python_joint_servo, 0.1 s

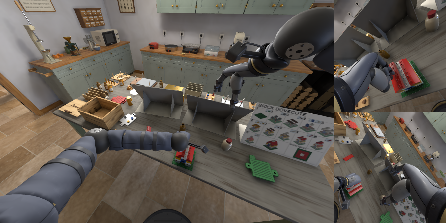R joints 127 60 -96 123 89 -81 57, 460 -204 482, -1 0 -100, 99 14 -1, 89, tips 15 -5 124, 24 99 125, 6 99 125, -10 40 66, -22 39 60. L joints 63 10 -93 101 27 -77 76, 466 -97 132, 0 -1 -100, -94 34 -1, 0, tips 21 -44 80, 18 -46 124, 6 -44 74, -10 -40 66, -22 -39 60. Torso joints 797. Base. Head 0 43. Camera 133 0 713, 73 0 -68, 0 -100 0
right.servo_j([2.212, 1.040, -1.670, 2.143, 1.561, -1.420, 0.990])
right.gripper.move(0.089)
right.move_thumb(0.015, -0.005, 0.124)
right.move_index(0.024, 0.099, 0.125)
right.move_middle(0.006, 0.099, 0.125)
right.move_ring(-0.010, 0.040, 0.066)
right.move_little(-0.022, 0.039, 0.060)
left.servo_j([1.102, 0.177, -1.617, 1.754, 0.463, -1.342, 1.335])
left.gripper.move(0.000)
left.move_thumb(0.021, -0.044, 0.080)
left.move_index(0.018, -0.046, 0.124)
left.move_middle(0.006, -0.044, 0.074)
left.move_ring(-0.010, -0.040, 0.066)
left.move_little(-0.022, -0.039, 0.060)
torso.move(0.797)
base.move(0.000, 0.000, 0.000)
head.move(0.000, 0.751)

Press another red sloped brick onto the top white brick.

right.servo_j([2.208, 1.040, -1.672, 2.137, 1.559, -1.417, 0.985])
right.move_index(0.024, 0.099, 0.126)
right.move_middle(0.006, 0.099, 0.126)
right.move_little(-0.021, 0.039, 0.060)
left.servo_j([1.086, 0.174, -1.628, 1.721, 0.452, -1.313, 1.329])
left.move_thumb(0.021, -0.044, 0.081)
left.move_index(0.017, -0.048, 0.124)
left.move_middle(0.006, -0.043, 0.074)
left.move_ring(-0.010, -0.041, 0.067)
head.move(0.002, 0.751)
